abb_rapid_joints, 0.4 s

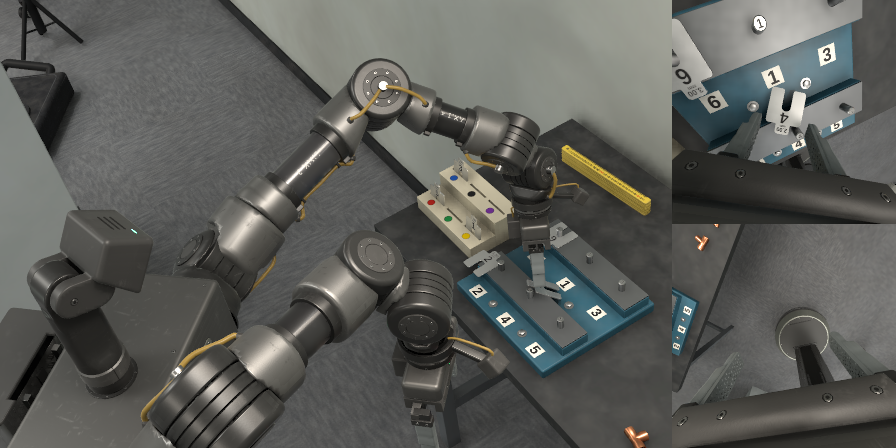R joints 141 -15 -113 79 -62 54 -172, 448 89 341, 0 0 -100, 0 -100 0, 110. L joints -56 122 21 79 -43 38 126, 505 565 79, 7 -27 -96, 20 -94 28, 57. Torso joints 728. Camera 683 -555 1349, -32 65 -69, 95 27 -18
T_ROB_R: MoveAbsJ [140.5,-14.6,-112.5,79.2,-61.8,54.4,-172.1], vmax, fine, tool0;
T_ROB_R: g_MoveTo 110.0;
T_ROB_L: MoveAbsJ [-55.6,122.2,20.8,78.7,-43.0,37.8,126.0], vmax, fine, tool0;
T_ROB_L: g_MoveTo 56.7;
Set_torso [727.9];

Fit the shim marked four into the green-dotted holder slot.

T_ROB_L: MoveAbsJ [-58.7,122.1,22.1,78.8,-40.8,36.4,127.0], vmax, fine, tool0;
